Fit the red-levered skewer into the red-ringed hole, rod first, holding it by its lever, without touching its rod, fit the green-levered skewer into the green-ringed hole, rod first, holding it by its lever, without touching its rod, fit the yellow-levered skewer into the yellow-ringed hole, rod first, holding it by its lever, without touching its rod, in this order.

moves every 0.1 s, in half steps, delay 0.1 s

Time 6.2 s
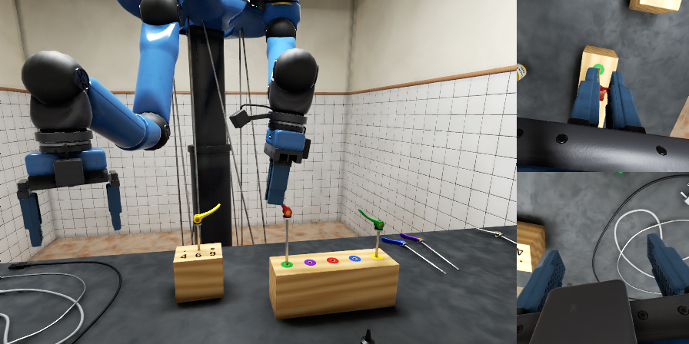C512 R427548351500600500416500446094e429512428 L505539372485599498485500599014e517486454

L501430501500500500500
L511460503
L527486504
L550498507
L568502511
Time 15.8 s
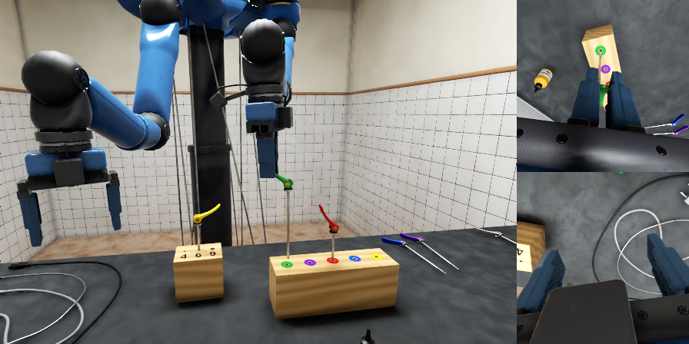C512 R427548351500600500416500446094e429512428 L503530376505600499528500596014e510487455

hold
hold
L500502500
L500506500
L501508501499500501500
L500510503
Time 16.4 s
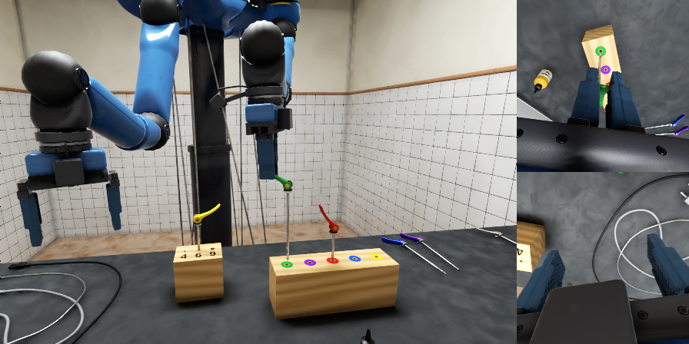C512 R427548351500600500416500446094e429512428 L503531376505600499528500596014e510487455

L501510501
L500510500
L500510500
L499510501
hold
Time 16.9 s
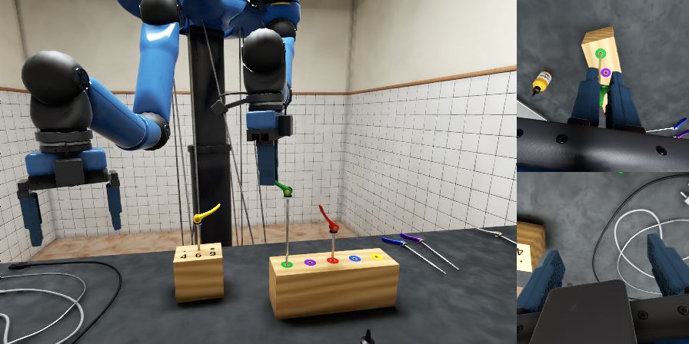C512 R427548351500600500416500445094e429512428 L503535376504600498528501596014e511488456

L500502500
hold
hold
L500502500
L500522500
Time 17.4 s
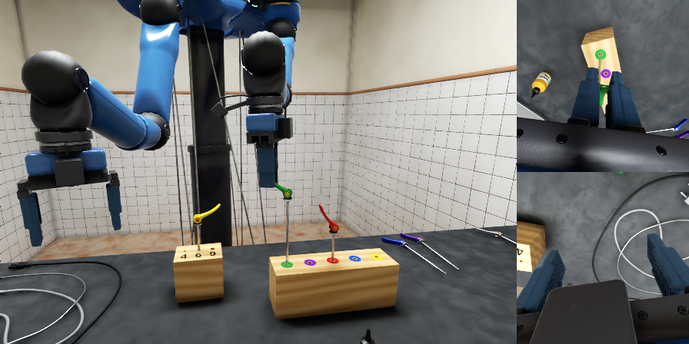C512 R427548351500600500416500446094e429512428 L503535376504600498528501596014e511488456

L500546503
L500564503
L500572500
L500560500
L500538500
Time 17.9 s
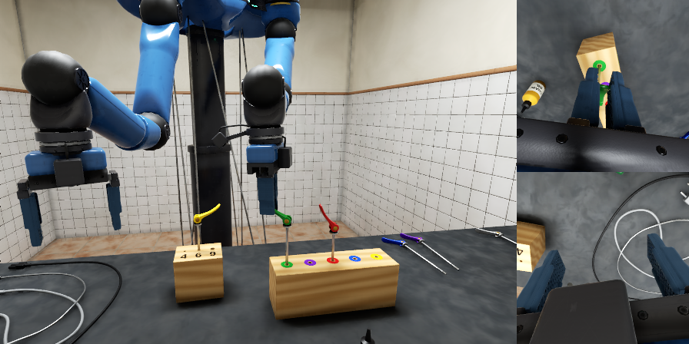C512 R427548351500600500416500446094e429512428 L503551376504600498528500596014e511489457

L500518500
hold
hold
L500500500500500500533
hold
hold
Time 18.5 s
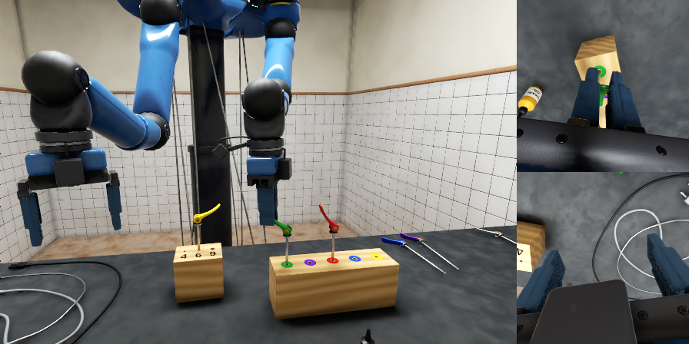C512 R427548351500600500416500445094e429512428 L503554376504600498528501596014e511489456

hold
hold
hold
L499494501499498501500
L496476504499492504500
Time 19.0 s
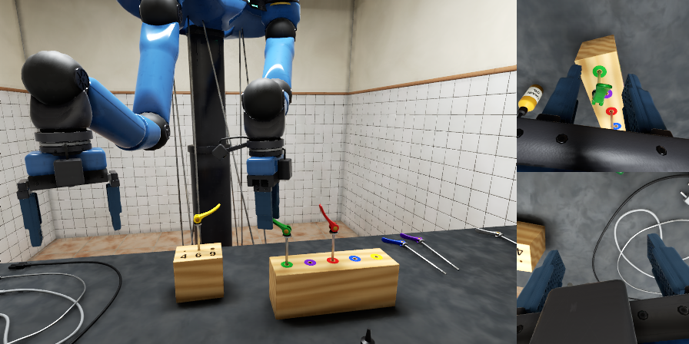C512 R427548351500600500416500446094e429512428 L503554376504600498528500596047e511489456

L489458506500482508500
L468458516500476511500
L446466528500472511500
L432482537501472513500
L425496538501472513500
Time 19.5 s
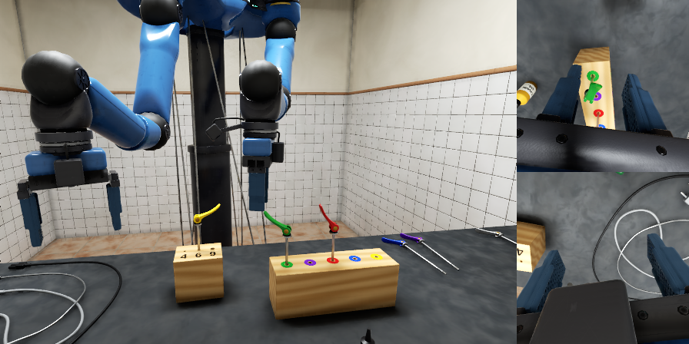C512 R428548351500600500416500446094e429512428 L497545379497600497511503599047e510493460

L425504538501472513500
L428506538504472513500
L441506531504478510500
L458502523503484508500
L476500513
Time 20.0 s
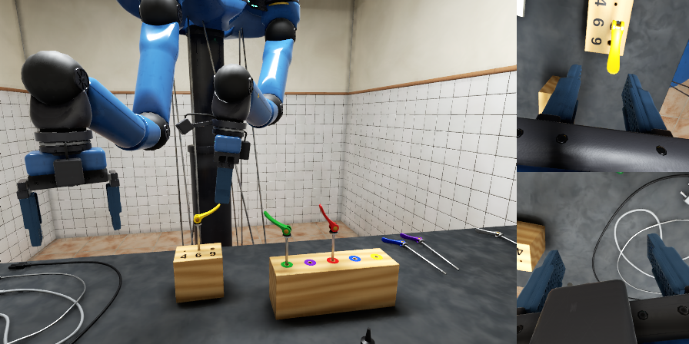C512 R427548351500600500416500446094e429512428 L478546389487599497485501599047e505499468

hold
L500500500500500500500
hold
L500504500
L501524501
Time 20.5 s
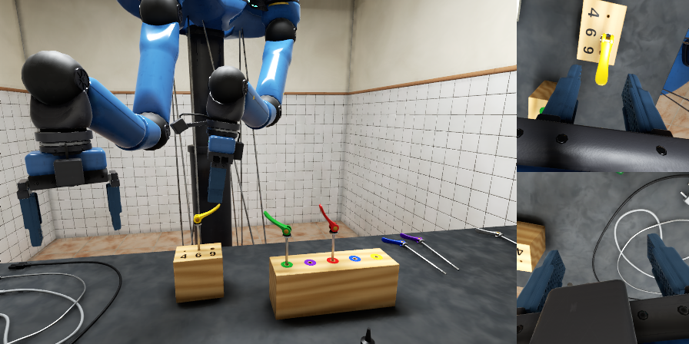C512 R427548351500600500416500445094e429512428 L475546391485599497481500598047e504500469

L504544501500500500483
L503542500
L500526500
L500512500
L499504501
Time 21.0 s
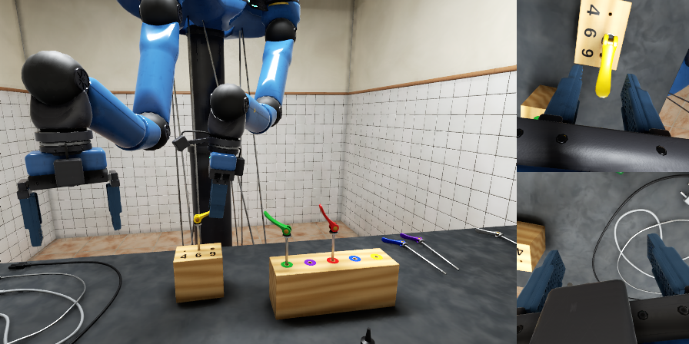C512 R427548351500600500416500446094e429512428 L475554391485599498481500598037e504500469

hold
L500498500499500501471
hold
L500500500500500500500
hold
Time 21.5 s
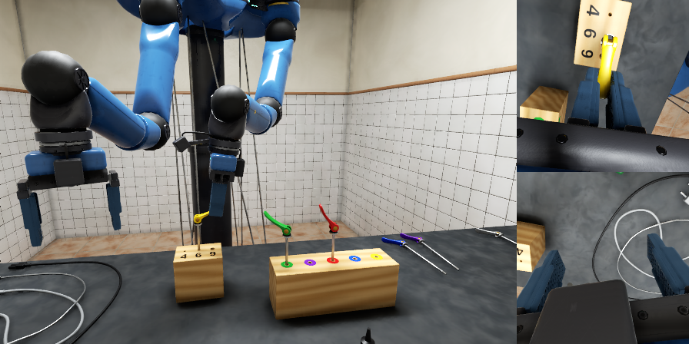C512 R427548351500600500416500446094e429512428 L475555391484599497482500598014e505501470

hold
hold
L500476500
L500450500
L500422500
L500406500
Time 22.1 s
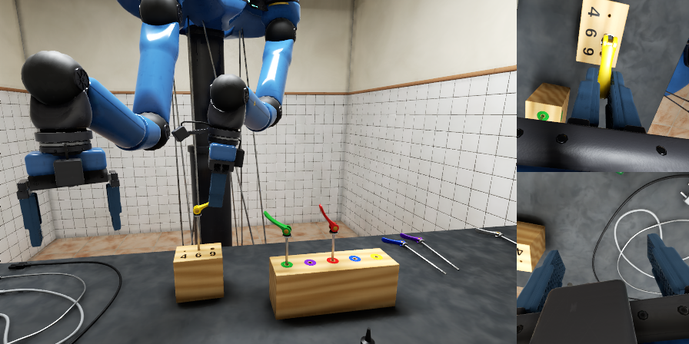C512 R427548351500600500416500446094e429512428 L475547391484599497481500598014e504500469

L500414503
L500434503
L500464500
hold
hold
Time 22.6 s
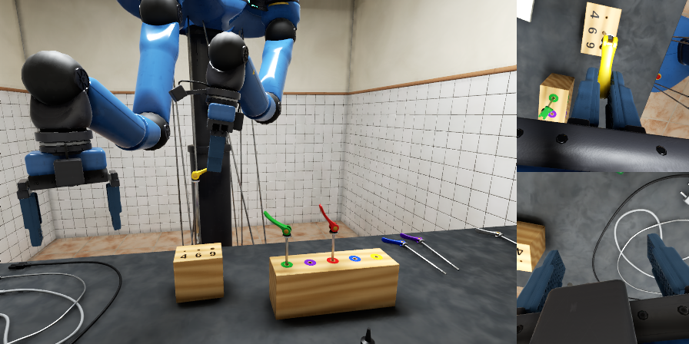C512 R427548351500600500416500446094e429512428 L475530391485599497481500598014e504497466

hold
L508494489
L521488473500498500500
L548486452500496500500
L573488438500494500500
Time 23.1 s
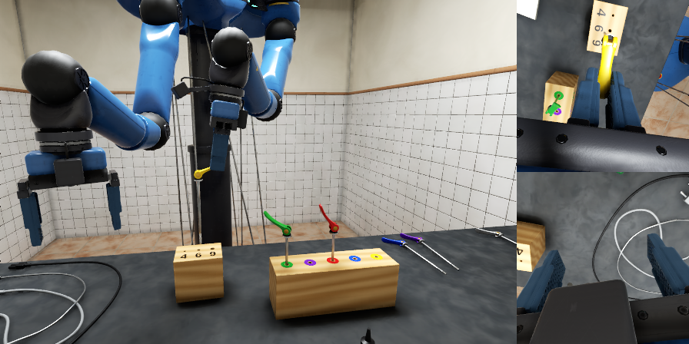C512 R427548351500600500416500446094e429512428 L478529387485599497481500598014e504495464

L588490435500494500500
L593492440499494499500
L596492449497494500500
L599494457497492500500
L602496469500492500500
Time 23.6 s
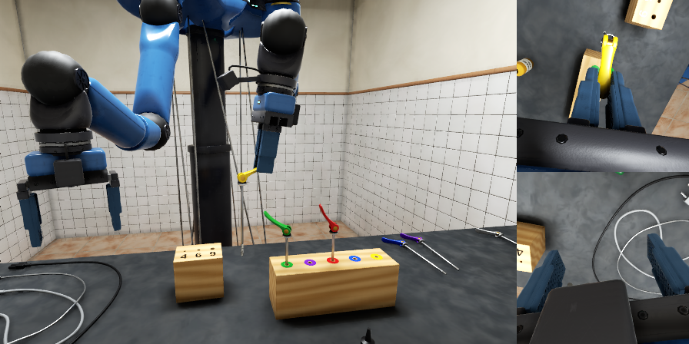C512 R427548351500600500416500445094e429512428 L503527371485599496475500597014e515484452

L606496479500494500500
L609498490499494499500
L609500501499494499500
L608504514500494500500
L606504524500494500500
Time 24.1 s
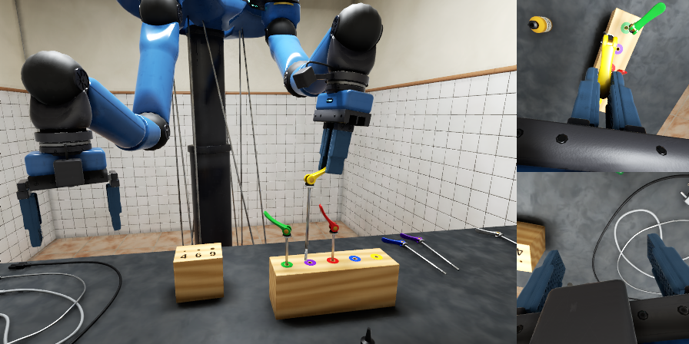C512 R427548351500600500416500446094e429512428 L532527367485599495469500595014e529478449

L603506535500494500500
L602508542500494500500
L598510549500494500500
L591512553501494499500
L568512548501496499500
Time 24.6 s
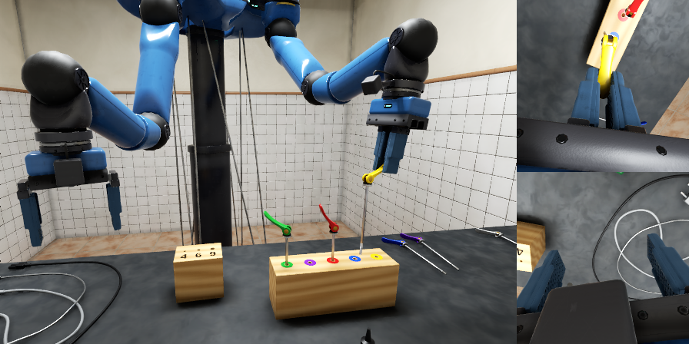C512 R427548351500600500416500445094e429512428 L560529378485599494464500593014e542484455

L543510537500496500500
L518506518
hold
L500500500
hold
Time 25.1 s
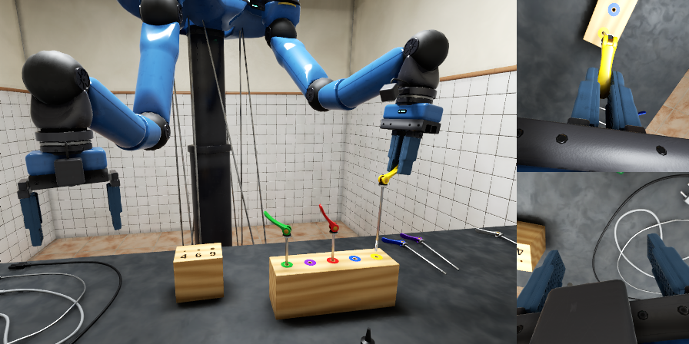C512 R427548351500600500416500446094e429512428 L569531384485599494461500592014e547488461

hold
hold
L499502501
L497506500500500497500
L497510500
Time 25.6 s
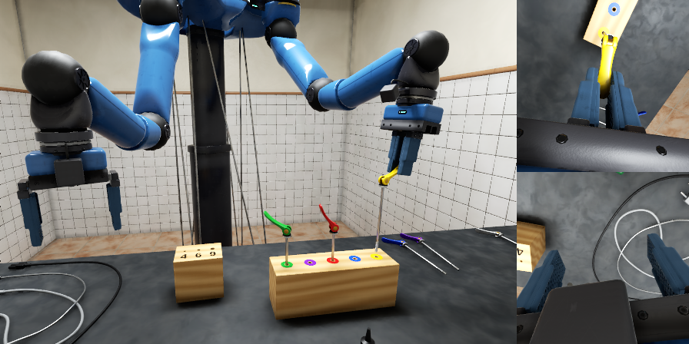C512 R428548351500600500416500445094e429512428 L569532385486599494461500592014e547488461

L497510500500500497500
L499510499
L500508500
L501508501
L501508501
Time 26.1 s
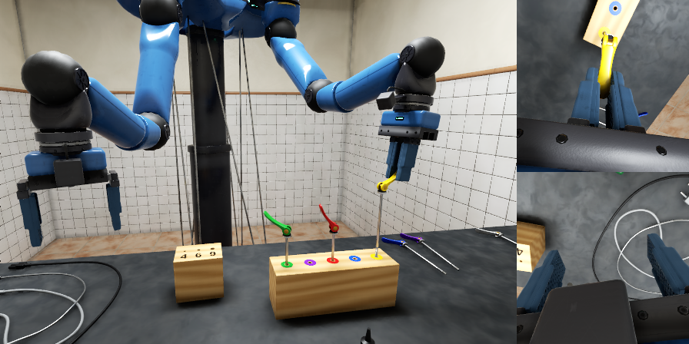C512 R427548351500600500416500446094e429512428 L568535384487599494461501592014e546489461

hold
hold
hold
L499524501
L499550501
L500566500
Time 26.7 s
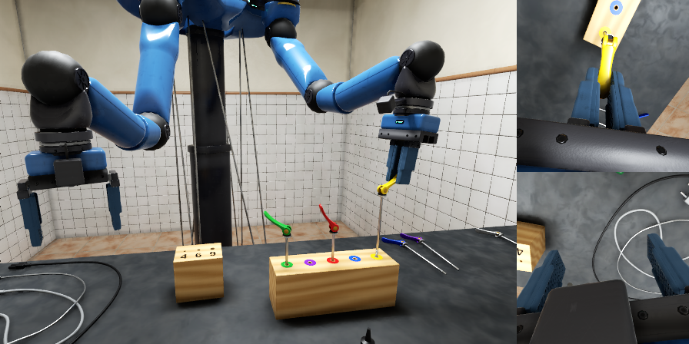C512 R427548351500600500416500446094e429512428 L568538384487599494461501592014e546489461

L500572500
L500560500
L499540501
L500516500
hold
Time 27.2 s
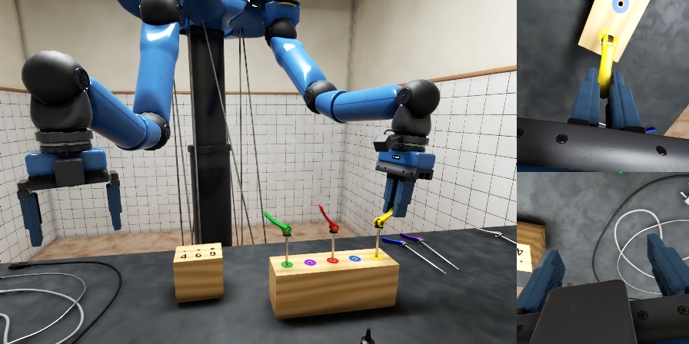C512 R427548351500600500416500445094e429512428 L568554384487599494461500592014e546490462

hold
L500500500500500500533
hold
hold
hold
hold
